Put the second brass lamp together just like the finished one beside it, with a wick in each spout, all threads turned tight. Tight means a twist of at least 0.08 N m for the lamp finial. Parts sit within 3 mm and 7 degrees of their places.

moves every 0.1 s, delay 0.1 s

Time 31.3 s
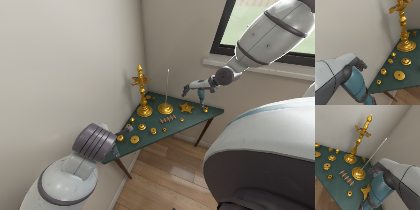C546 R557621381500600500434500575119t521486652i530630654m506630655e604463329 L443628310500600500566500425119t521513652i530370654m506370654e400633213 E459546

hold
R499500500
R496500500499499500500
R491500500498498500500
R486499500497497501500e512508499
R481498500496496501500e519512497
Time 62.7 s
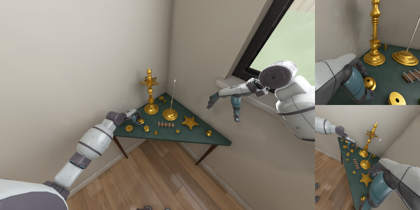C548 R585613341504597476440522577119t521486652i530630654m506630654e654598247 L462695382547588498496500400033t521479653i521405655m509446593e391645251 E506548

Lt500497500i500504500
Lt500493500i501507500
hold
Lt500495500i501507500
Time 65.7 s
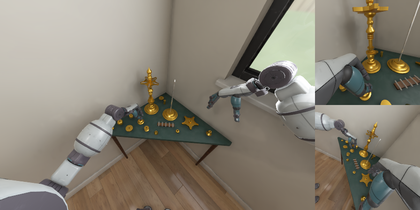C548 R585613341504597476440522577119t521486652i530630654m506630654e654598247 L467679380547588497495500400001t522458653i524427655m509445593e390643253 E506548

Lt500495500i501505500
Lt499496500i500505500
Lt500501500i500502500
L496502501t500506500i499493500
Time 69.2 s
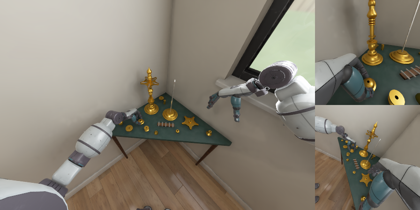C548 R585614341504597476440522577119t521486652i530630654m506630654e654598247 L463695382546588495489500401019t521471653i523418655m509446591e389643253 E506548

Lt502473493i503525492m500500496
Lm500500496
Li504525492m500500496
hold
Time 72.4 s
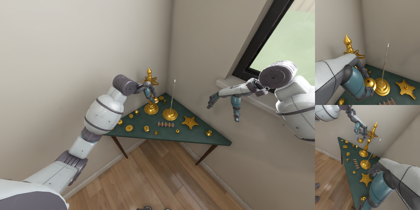C548 R585613341504597476440522577119t521486652i530630654m506630654e654598247 L494628383546588496490500401018t522470653i524418655m509445579e402638281 E506548

L520469507
L521468509
L522468510500499500500
L522470510
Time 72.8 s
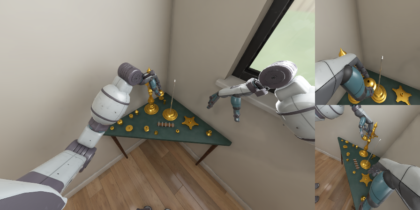C548 R585613341504597476440522577119t521486652i530630654m506630654e654598247 L503615387546588495490500401018t522470653i524418655m509445579e409634292 E506548

L521473511
L521475511500499500500
L520477511
L518481511
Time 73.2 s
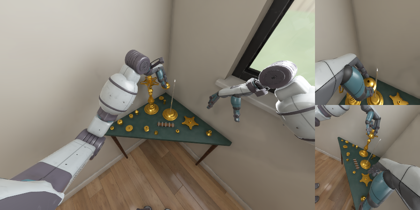C548 R585613341504597476440522577119t521486652i530630654m506630654e654598247 L512604391546588496491500400018t522470653i524418655m509445579e419629304 E506548

L517484511
L516486511501499499500
L515488511
L513492510500499500500
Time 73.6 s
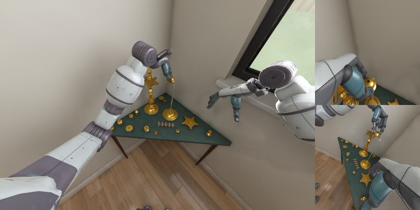C548 R585614341504597476440522577119t521486652i530630654m506630654e654598247 L520598397547588497492500400018t522470653i524418655m509445579e426624311 E506548

L512494509
L511497508
L508500506
L505502505
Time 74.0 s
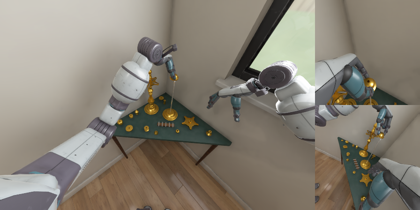C548 R585614341504597476440522577119t521486652i530630654m506630654e654598247 L525596400546588496492500400018t522470653i524418655m509445579e431621315 E506548

L503503503
L502503501
L501502500500499500500
hold
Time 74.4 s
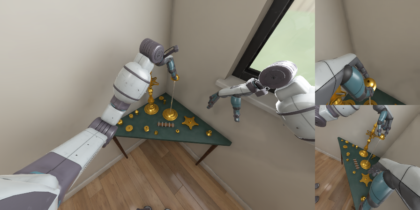C548 R585614341504597476440522577119t521486652i530630654m506630654e654598247 L526598402547588497493500400018t522470653i524418655m509445579e433621315 E506548

L500500500
hold
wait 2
L500500500
L500502502
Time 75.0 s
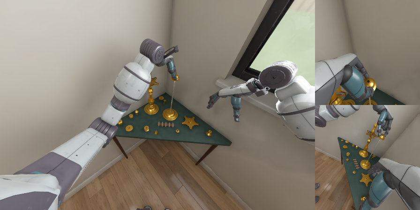C548 R585613341504597476440522577119t521486652i530630654m506630654e654598247 L526598402546588497493500400018t522470653i524418655m509445579e433622315 E506548

L500504502
L500505501
L500505500
L500505500
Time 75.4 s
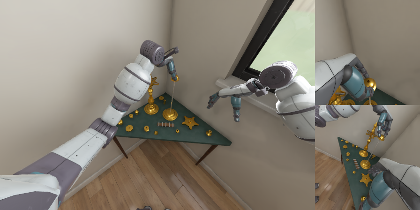C548 R585614341504597476440522577119t521486652i530630654m506630654e654598247 L526600402546588497493500400018t522470653i524418655m509445579e433622314 E506548

L500505500
L500505500
L500503500
hold
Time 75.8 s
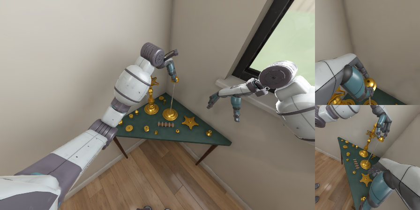C548 R585613341504597476440522577119t521486652i530630654m506630654e654598247 L526602403546588497493500400018t522470653i524418655m509445579e433623313 E506548

hold
L500502500
L500507500
L500513499
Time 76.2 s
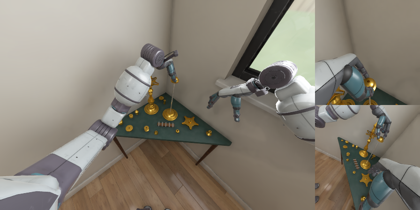C548 R585613341504597476440522577119t521486652i530630654m506630654e654598247 L526604403546589497493500400018t522470653i524418655m509445579e433624313 E506548

L500517500
L500524500
L500529500
L499535500
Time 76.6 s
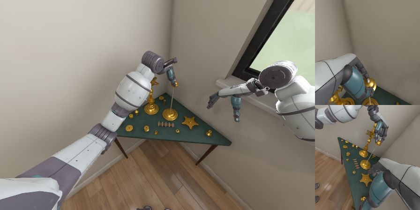C548 R585613341504597476440522577119t521486652i530630654m506630654e654598247 L527613403546589497493500400018t522470653i524418655m509445579e432627309 E506548

L499540500
L500544500
L500545500e494514482
L500547500e494513482
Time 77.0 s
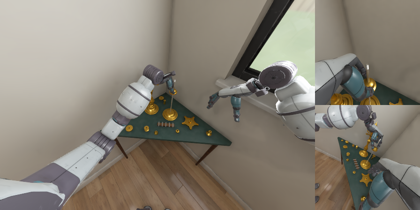C548 R585613341504597476440522577119t521486652i530630654m506630654e654598247 L527630403546588497493500400018t522470653i524418655m509445579e430633302 E506548

L500547500e496513482
L500547501
L500546500
L500546500
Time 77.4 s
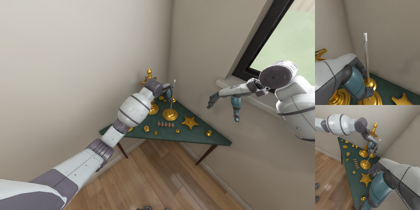C548 R585613341504597476440522577119t521486652i530630654m506630654e654598247 L526651403546589496493500400018t522470653i524418655m509445579e429639295 E506548

L500546501
L500543501
L500539500t505473492i503524492
L500533500
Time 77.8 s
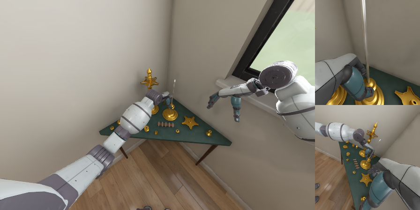C548 R585613341504597476440522577119t521486652i530630654m506630654e654598247 L527670403547588496493500400018t522470653i524419655m509445579e430643289 E506548

L500529500
L500522500
L500516501
L500511501e499500500
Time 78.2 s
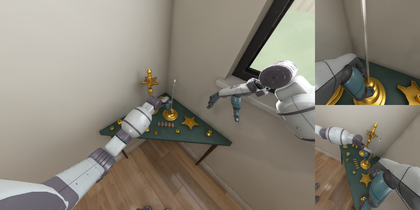C548 R585613341504597476440522577119t521486652i530630654m506630654e654598247 L526682402547588497493500400018t524470653i523418655m509445579e431645285 E506548

L500509500t502479495i503518495
Lt501493499i501506499
Lt500501500i500499500
L501502500
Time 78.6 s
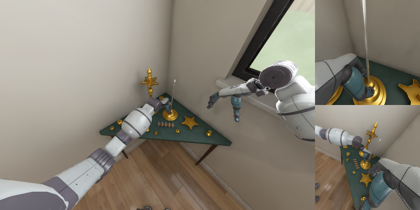C548 R585613341504597476440522577119t521486652i530630654m506630654e655598247 L526685403547588497493500400019t524471653i523418655m509445579e431645285 E506548

Li500499500
Lt500500499i500499500
Lt500502500i499498500
Lt499506500i499492500m500501504
Lt498509500i498488499m500500507
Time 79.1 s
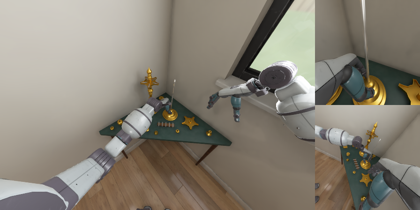C548 R585613341504597476440522577119t521486652i530630654m506630654e654598247 L527685403547588497493500400023t524473653i523415655m509445579e431645285 E506548

Lt498507500i499490499m500500507
Lt498502500i499496500m500500508
Lt499499500m499500507
Li500501500
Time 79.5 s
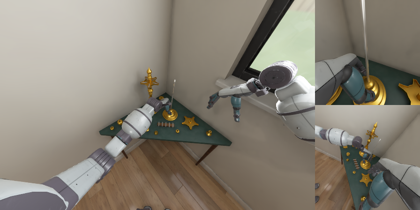C548 R585613341504597476440522577119t521486652i530630654m506630654e654598247 L527685402547588497493500400036t522481653i521404654m509445587e431645285 E506548

Lm500500503
hold
hold
L492496500500498500500
L484492499500496500500t500501500i500498500
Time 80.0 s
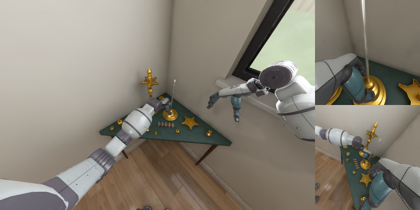C548 R585613341504597476440522577119t521486652i530630654m506630654e654598247 L527685403547588497493500400034t522480653i521405654m509446593e431645285 E506548

L474490497500492500500
L468490494500489500500
L461491491500486500500t500501500
L457492488500484500500
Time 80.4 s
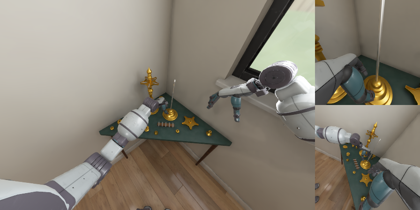C548 R585613341504597476440522577119t521486652i530630654m506630654e654598247 L516681401547588502504500400035t522480653i521403654m509446593e427647279 E506548

L458494487500484500500
L461495488500485500500e489507473
L465497489500487500500
L467498489500487501500
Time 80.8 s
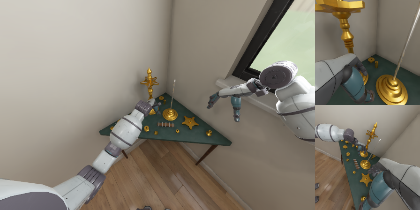C548 R585613341504597476440522577119t521486652i530630654m506630654e654598247 L499678397546588513527500404036t522481653i521403654m509446593e422652267 E506548

L466500487499486501500
L463498486499485500500
L459498485500484500500
L456500483500483501500e496506472
